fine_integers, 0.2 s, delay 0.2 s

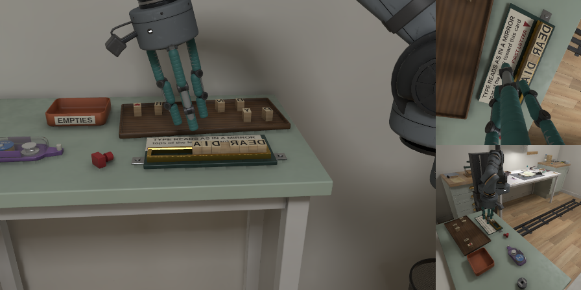R 483 -281 67, -24 0 -97, -87 44 21, 41. Camera 516 408 342, -11 -89 -43, -99 11 2
48256,-28124,6658,15467,-24906,-1816,4089

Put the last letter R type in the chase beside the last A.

50237,-33555,6641,24860,-18526,-531,4090
